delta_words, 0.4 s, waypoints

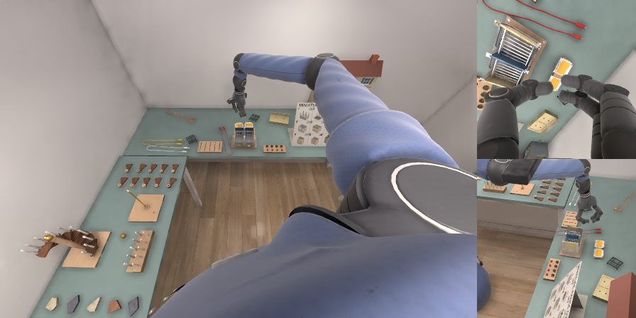R 4 745 969, 0 98 20, -45 -18 88, 11, tips 0 -17 158, 15 16 160, -15 16 160. Base. Camera 936, 0 80 61, 100 0 0

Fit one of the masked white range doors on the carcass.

R down 133 away 43 tipaway 1 cw 22 tipleft 5 open 1t500501500i500500500m500500500 B500500500
